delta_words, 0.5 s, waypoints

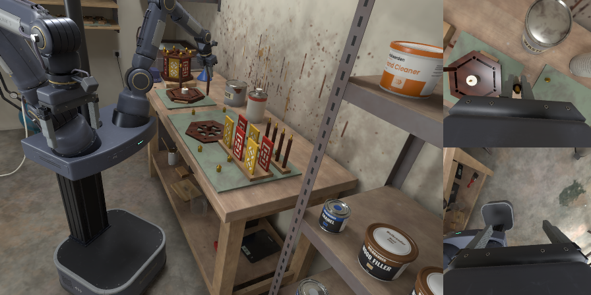R -322 359 614, 0 100 0, -46 0 -89, 110. L -20 479 1590, 23 94 25, 76 -1 -65, 15. Base. Camera 1546, 5 51 86, 100 -10 0

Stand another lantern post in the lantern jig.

R right 0 L left 74 up 3 away 130 ccw 16 close 15 B500500500
